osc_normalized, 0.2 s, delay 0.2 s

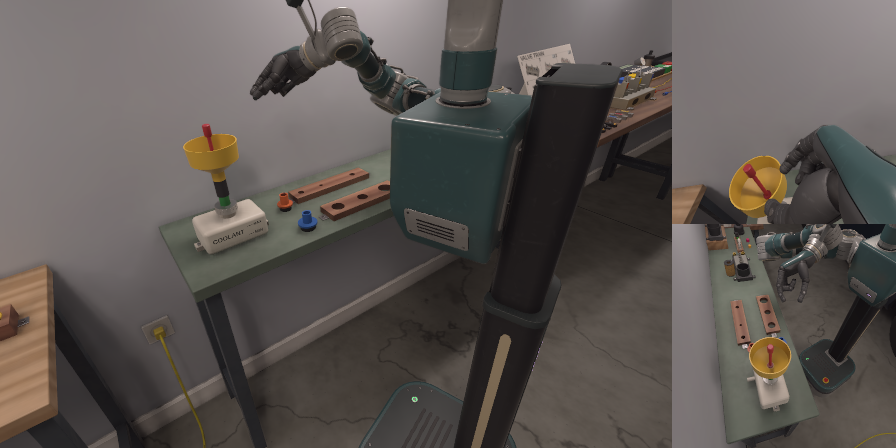R 501 12 1204, 45 67 -59, 82 -57 -2, 18, tips 15 24 124, 15 71 125, 6 44 74, -10 40 66, -21 39 59. Base. Camera -144 574 1389, 53 -66 -54, -80 -59 -6

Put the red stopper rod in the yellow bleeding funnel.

done
